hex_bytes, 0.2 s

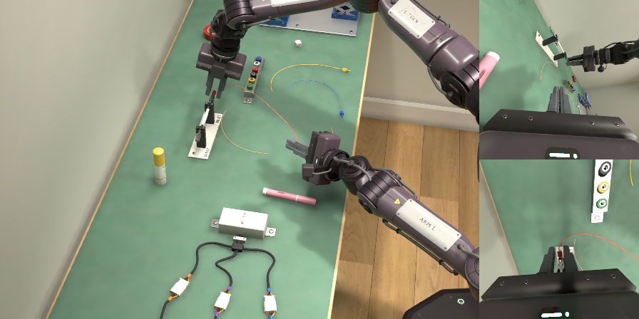R -60 1242 1566, -20 98 4, 96 20 -20, 17. L 124 1225 1349, -61 26 75, 18 -88 45, 0. Camera 1305, 0 69 73, 100 0 0

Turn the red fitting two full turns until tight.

7FE8017FC933801802D887FB804801800801800F8F
